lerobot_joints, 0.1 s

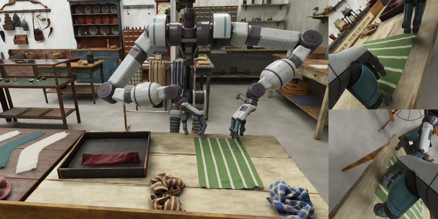R joints 38 41 -67 133 29 -60 -26, 385 38 838, 42 0 -91, -9 100 -3, 50, tips 22 22 153, 30 93 154, 6 93 154. L joints 62 85 -97 134 6 -27 53, 394 283 838, 13 1 -99, -77 64 -10, 50, tips 22 -23 153, 30 -93 154, 6 -93 155. Torso joints 532. Base. Camera 1499 11 1402, -93 -11 -36, -11 99 -2
{"right_j1.pos": 38.1, "right_j2.pos": 40.5, "right_j3.pos": -66.9, "right_j4.pos": 133.2, "right_j5.pos": 28.8, "right_j6.pos": -60.2, "right_j7.pos": -25.7, "right_grip.pos": 42, "right_thumb_x.pos": 21.8, "right_thumb_y.pos": 22.4, "right_thumb_z.pos": 153.3, "right_index_x.pos": 29.6, "right_index_y.pos": 93.3, "right_index_z.pos": 154.5, "right_middle_x.pos": 5.9, "right_middle_y.pos": 93.3, "right_middle_z.pos": 154.4, "left_j1.pos": 62.4, "left_j2.pos": 84.8, "left_j3.pos": -96.8, "left_j4.pos": 134.5, "left_j5.pos": 6.0, "left_j6.pos": -27.5, "left_j7.pos": 53.0, "left_grip.pos": 42, "left_thumb_x.pos": 21.5, "left_thumb_y.pos": -22.5, "left_thumb_z.pos": 153.2, "left_index_x.pos": 30.2, "left_index_y.pos": -92.9, "left_index_z.pos": 154.2, "left_middle_x.pos": 5.6, "left_middle_y.pos": -93.4, "left_middle_z.pos": 154.6, "t1.pos": 532.3, "forward.pos": 0.0, "left.pos": 0.0, "turn_left.pos": 0.0}

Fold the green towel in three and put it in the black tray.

{"right_j1.pos": 37.7, "right_j2.pos": 40.5, "right_j3.pos": -66.0, "right_j4.pos": 134.0, "right_j5.pos": 29.3, "right_j6.pos": -61.3, "right_j7.pos": -23.6, "right_grip.pos": 42, "right_thumb_x.pos": 21.8, "right_thumb_y.pos": 22.2, "right_thumb_z.pos": 153.4, "right_index_x.pos": 29.6, "right_index_y.pos": 93.5, "right_index_z.pos": 154.3, "right_middle_x.pos": 6.0, "right_middle_y.pos": 93.7, "right_middle_z.pos": 154.2, "left_j1.pos": 64.5, "left_j2.pos": 85.5, "left_j3.pos": -97.2, "left_j4.pos": 134.9, "left_j5.pos": 14.6, "left_j6.pos": -27.6, "left_j7.pos": 46.4, "left_grip.pos": 42, "left_thumb_x.pos": 21.3, "left_thumb_y.pos": -22.0, "left_thumb_z.pos": 153.4, "left_index_x.pos": 30.2, "left_index_y.pos": -93.2, "left_index_z.pos": 154.2, "left_middle_x.pos": 5.6, "left_middle_y.pos": -93.0, "left_middle_z.pos": 154.1, "t1.pos": 532.3, "forward.pos": -0.1, "left.pos": -0.1, "turn_left.pos": 0.0}
